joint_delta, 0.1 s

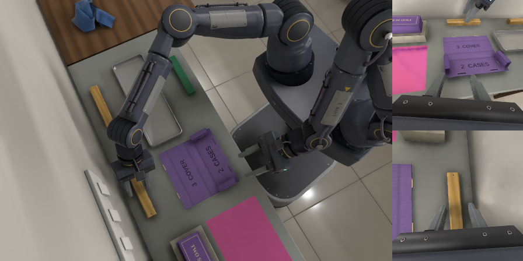R joints 20 70 49 56 -53 56 -61, 694 -122 41, 26 38 -89, 96 -18 21, 44. L joints -72 55 -50 142 -13 -43 32, 405 29 73, 70 -30 -64, -39 -92 0, 52. Torso joints 530. Base. Camera 678 135 1021, -22 -28 -93, -78 62 0

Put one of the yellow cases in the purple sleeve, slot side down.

R503514492500496484496500 L500500500500500500500500 B500500500
